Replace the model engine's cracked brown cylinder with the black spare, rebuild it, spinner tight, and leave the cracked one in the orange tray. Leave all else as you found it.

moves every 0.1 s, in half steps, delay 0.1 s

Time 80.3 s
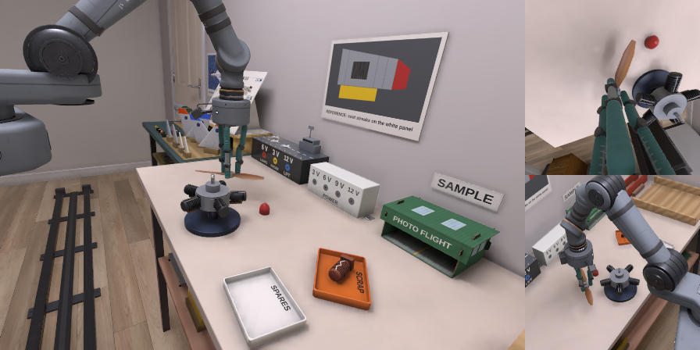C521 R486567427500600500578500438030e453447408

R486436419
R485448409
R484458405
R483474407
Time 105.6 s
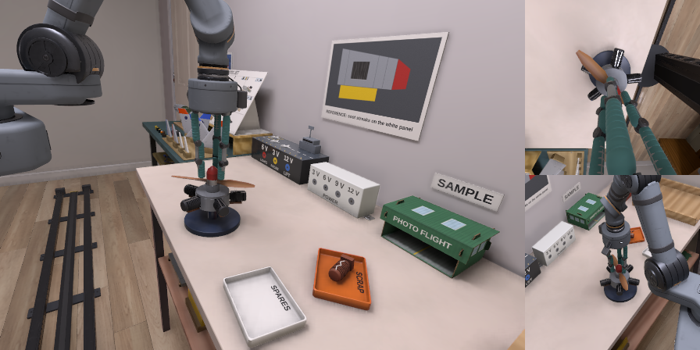C521 R480557393500600500501500400036e443437389

R500500500502380499500
R500500500502380499500
R500500500500380500500
R500500500500380500500
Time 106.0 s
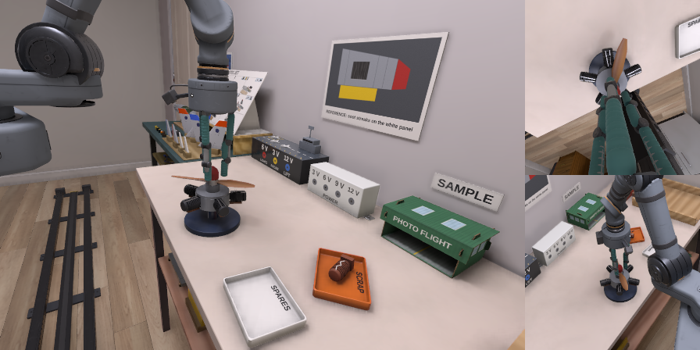C521 R480557393500600500579500438036e444436386

R500500500501380502500
R500500500501380502500
R500500500502380501500
R500500500502380499500
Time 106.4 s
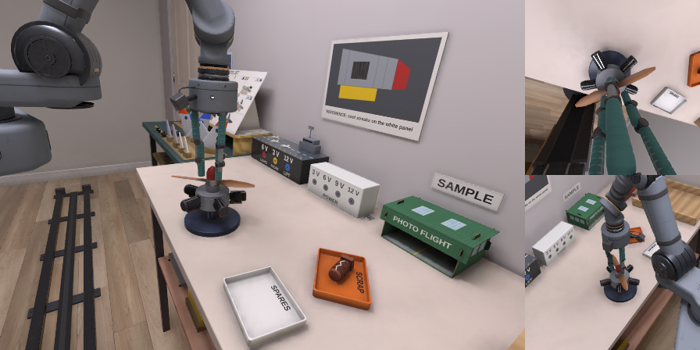C521 R480557393500600499597500523036e445436384

R499500498502380499500
R500500500500380500500
R502500499500380500500
R500500500500388500500
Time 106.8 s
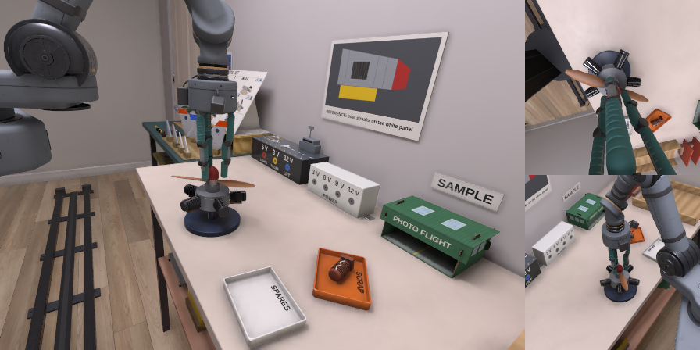C521 R480557393500600500543500590036e446436381

R500500500501430502500
R500500500501474502500
hold
hold
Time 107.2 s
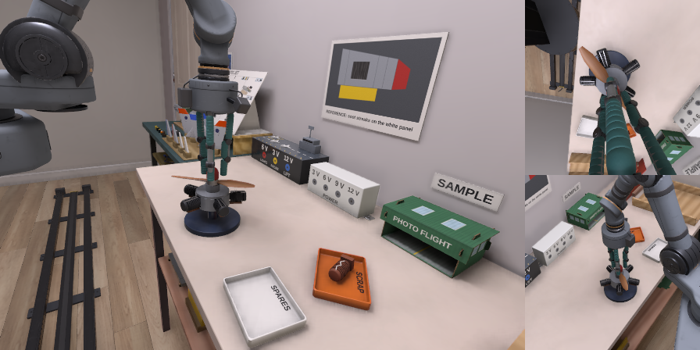C521 R480557393500600499501501600036e447437379

R500500500499530498464
R500500500499564498500
R501500502500592500500
R500500500500610500500
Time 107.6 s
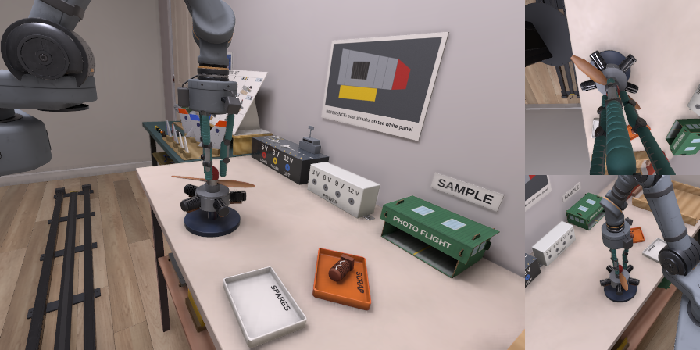C521 R480557393500600500532500595028e446436380

R500500500500618500500
R501500502500614500500
R501500502500588500500
R501500502500558500500
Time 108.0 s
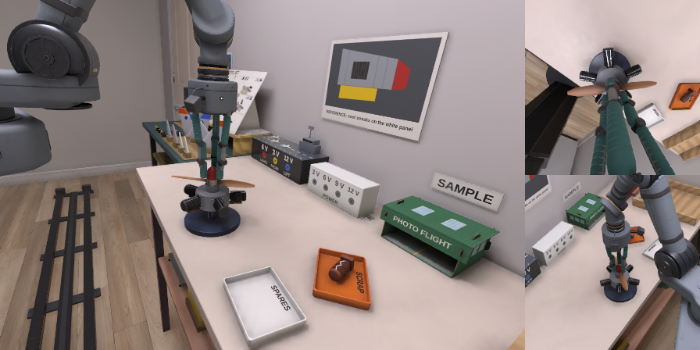C521 R480557393500600500591500541027e446436382

R501500502500542500500
R500500500500540500500
R501500502500540500500
R501500502498544501500
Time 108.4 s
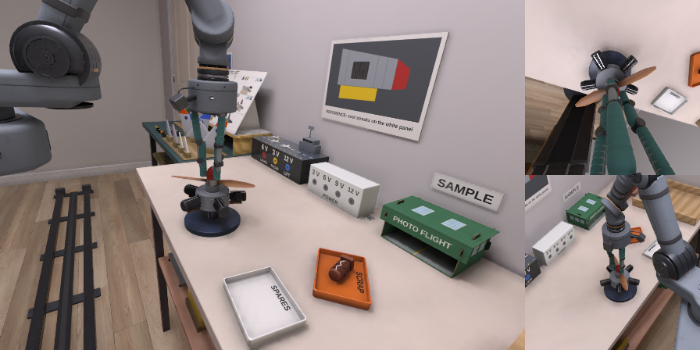C521 R480557393500600500600500508026e446436383

R501500502498572501500
R501500502498602501500
R501500502498618501500
R501500502498620501500
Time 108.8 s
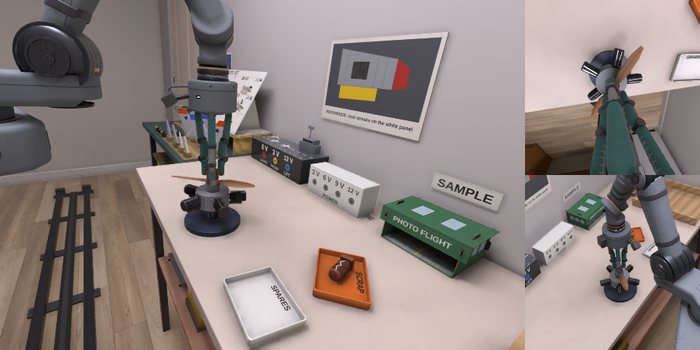C521 R480557393500600500586500450026e445436384

R501500502498620501500
R501500502498614501500
R501500502499588502500
R501500502499558502500
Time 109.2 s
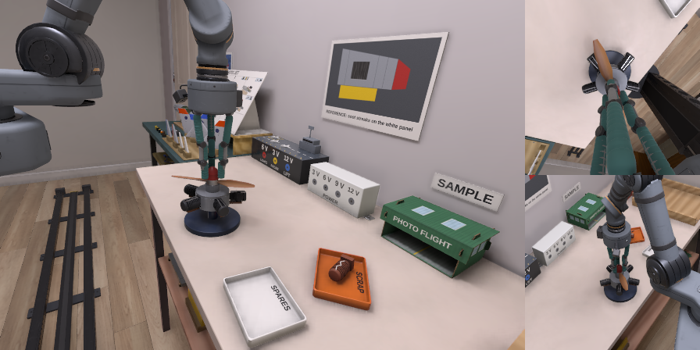C521 R480557393500600501519500402026e444437387

R500500500498542501500
R500500500498540501500
R500500500501540502500
R500500500500544500500
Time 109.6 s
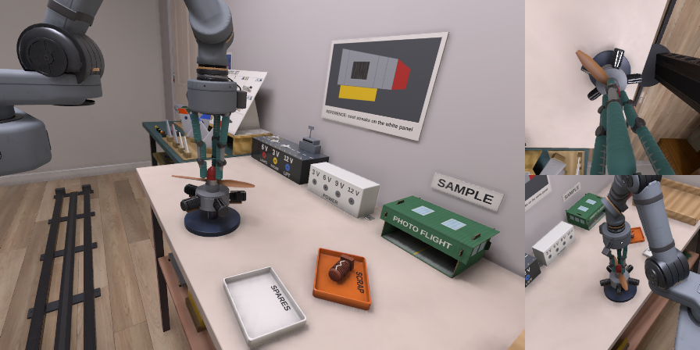C521 R480557393500600500486500401026e443437388

R500500500498572501500
R500500500499602502500
R500500500499616502500
R500500500498614501500
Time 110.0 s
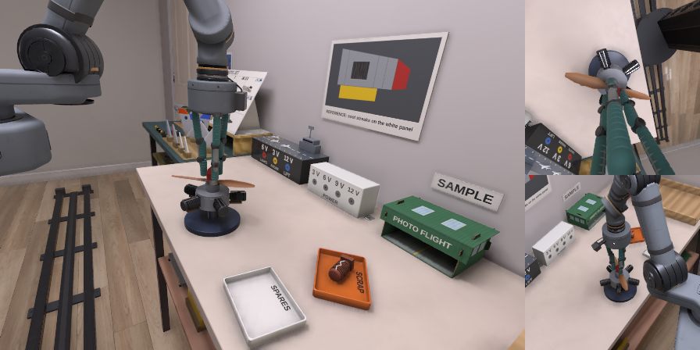C521 R480557393500600500432501427026e443437389

R500500500498588501500
R500500500501558502500
R500500500501542502500
R500500500499540502500
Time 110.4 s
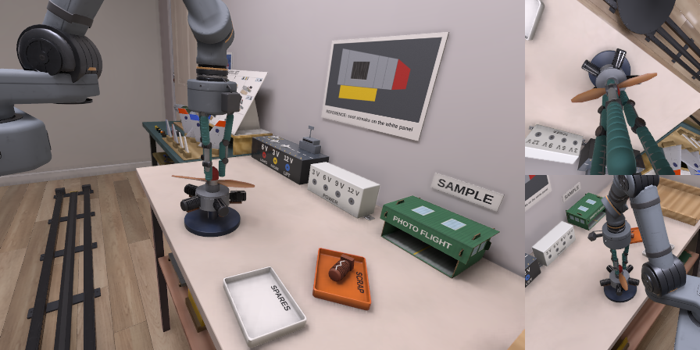C521 R480557393501600500403501477026e442438391

R500500500499540502500
R500500500501546502500
R500500500501572502500
R500500500499598502500
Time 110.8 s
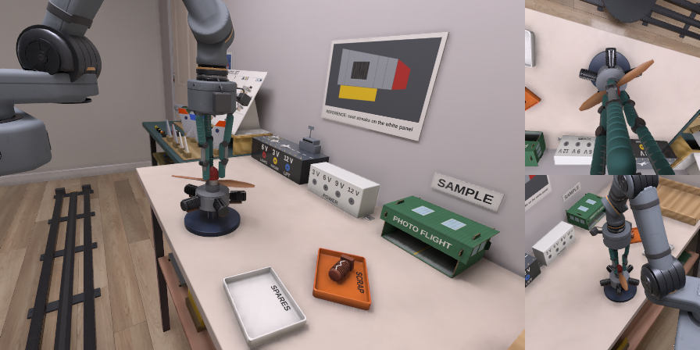C521 R480557393501600500401501511026e441438391

R500500500499594502500
R500500500501574502500
R500500500501550502500
R500500500501532502500
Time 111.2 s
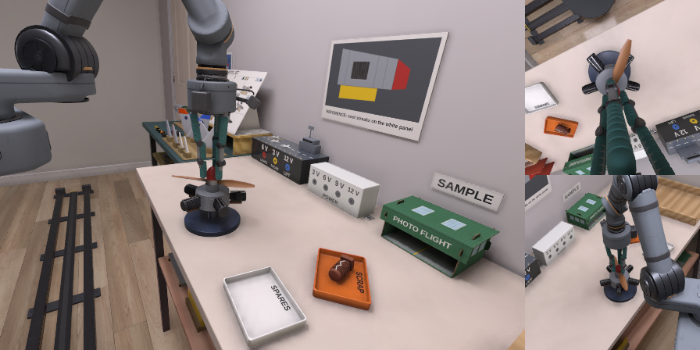C521 R480557393501600500426501567026e440439393

R500500500501522502500
R500500500501520502500
R500500500501522502500
R500500500501526502500
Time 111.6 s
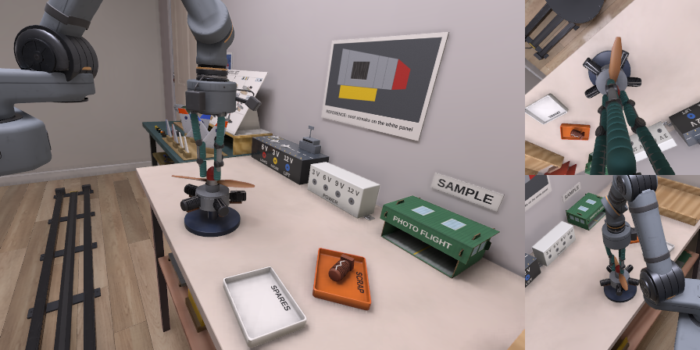C521 R480557393501600500439500579026e440439393

R500500500501540502500
R500500500501556502500
R500500500501562502500
R500500500501560502500
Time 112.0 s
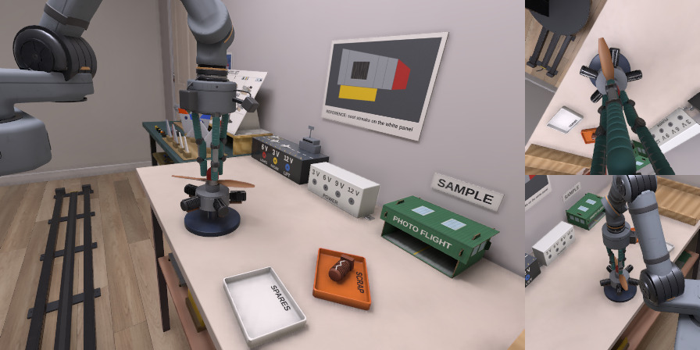C521 R480557393501600500469500595026e439440394

R500500500501538502500
R500500500501514502500
hold
hold
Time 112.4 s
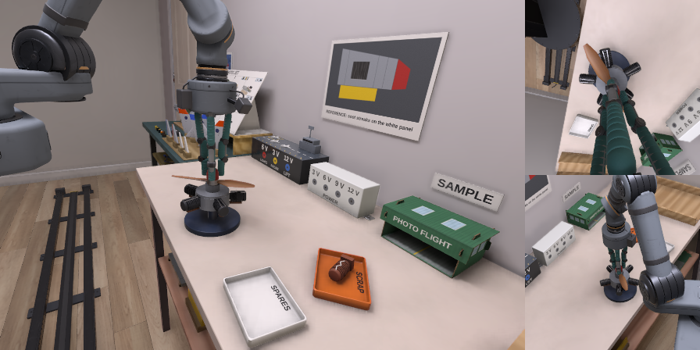C521 R480557393501600500492500600026e439440394

R500500500501468502510
R500500500501434502500
R500500500501406502500
R500500500501388502500
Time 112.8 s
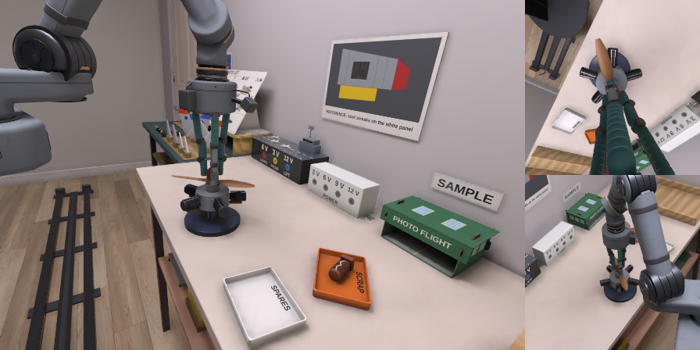C521 R480557393501600500460500592026e439440394

R500500500501380502500
R500500500500380500500
R500500500502380499500
R500500500502380501500
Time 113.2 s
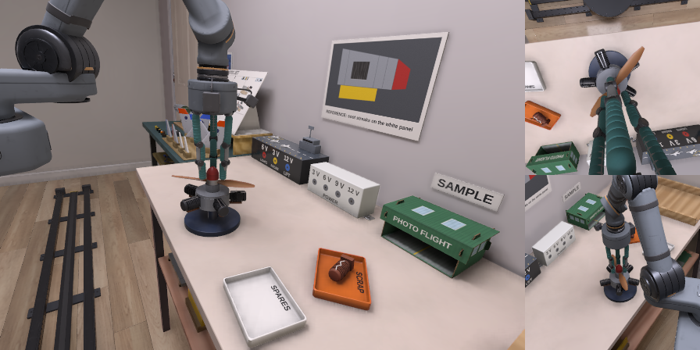C521 R480557393501600500404501528036e440439393

R500500500500380500500
R500500500500380500500
R500500500502380499500
R500500500502380501500
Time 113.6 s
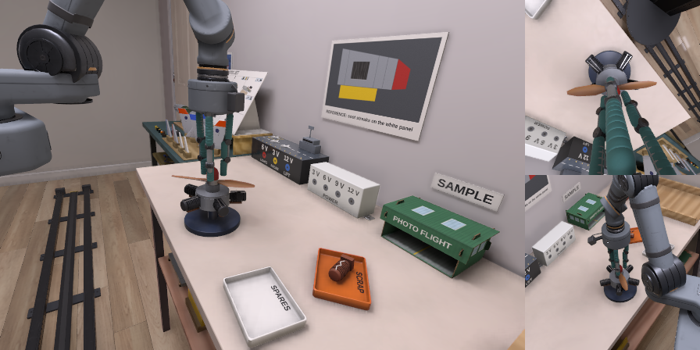C521 R480557393500600500418500442036e442438391

R499500498501380502500
R500500500500380500500
R500500500502380499500
R500500500502380501500
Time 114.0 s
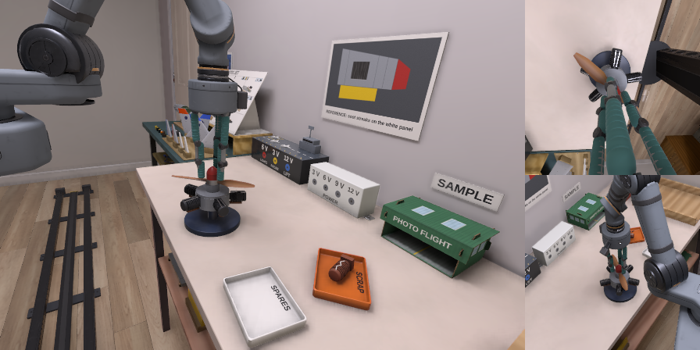C521 R480557393500600500494500400036e443437389

R502500499501380502500
R500500500500380500500
R498500501502380499500
R500500500502380499500
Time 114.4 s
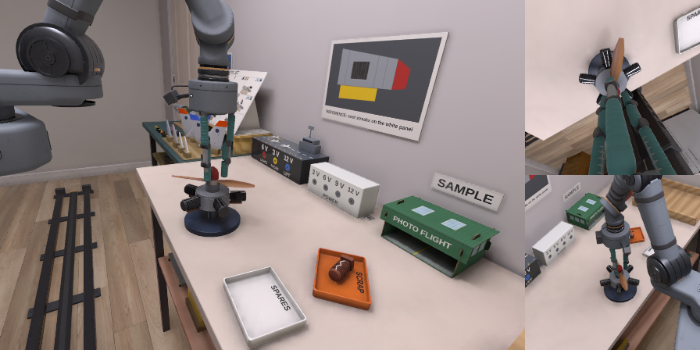C521 R480557393500600499574500433036e444437387

R501500498501380502500
R500500500501380502500
R500500500502380499500
R500498500502380499500
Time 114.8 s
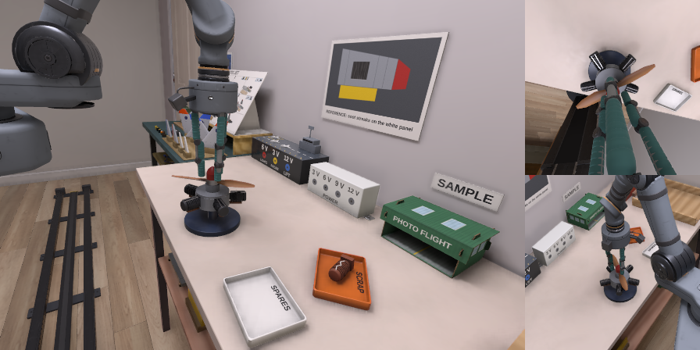C521 R480557393500600500599500517036e446436384

R500498500500380500500
R502500499500380500500
R500502500501380502500
R500500500501388502500
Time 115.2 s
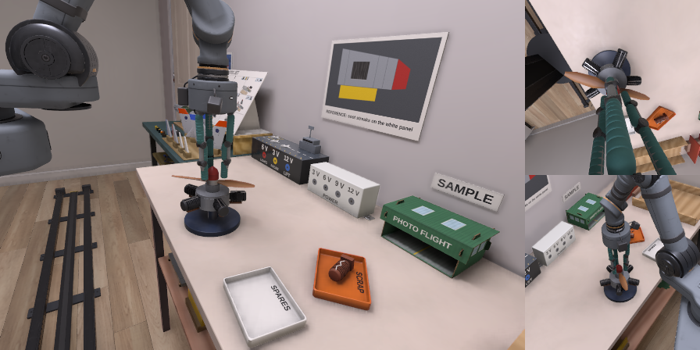C521 R480557393500600499549500587036e446436381

R500500500502428499500
R500500500502474499500
hold
hold
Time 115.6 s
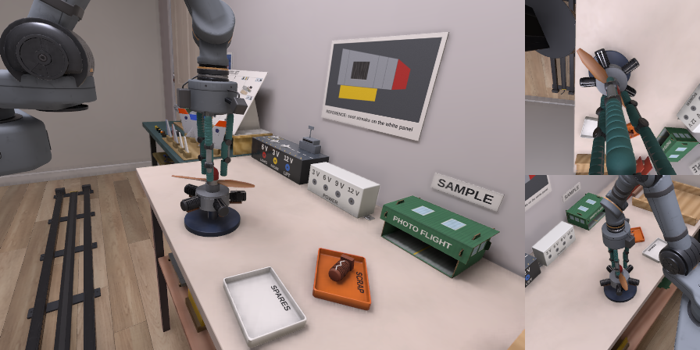C521 R480557393500600500507500600036e447436379

R500500500500532500464
R500500500500562500500
R500500500498574501500
R500500500498576501500
